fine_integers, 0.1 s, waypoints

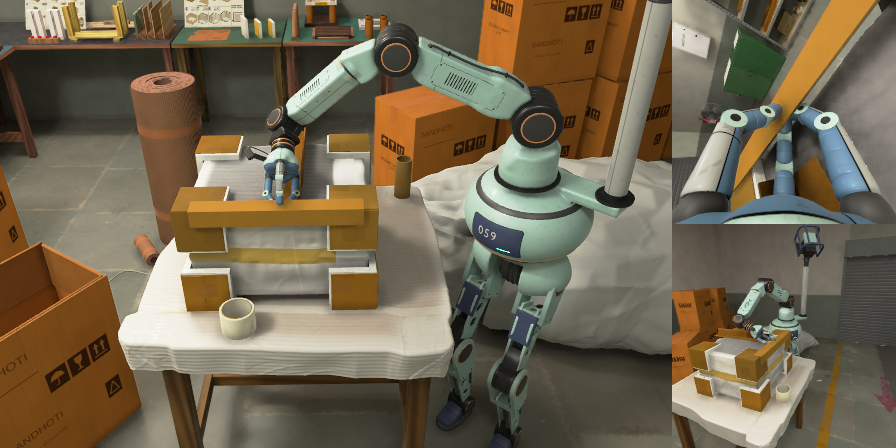R 536 -325 152, 64 65 -40, -28 -29 -92, 0, tips 0 -11 146, 6 4 146, -5 4 146. Base. Camera 1307 651 884, -59 -60 -54, -71 70 -1
53572,-32502,15221,-18723,7597,-5052,0,0,-1051,14588,552,384,14598,-495,362,14617,0,0,0

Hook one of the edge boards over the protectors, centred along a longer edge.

52698,-33543,14661,-18771,7638,-5027,1847,0,959,13363,-1844,-1088,12528,1945,-1106,12505,-2,-11,-3
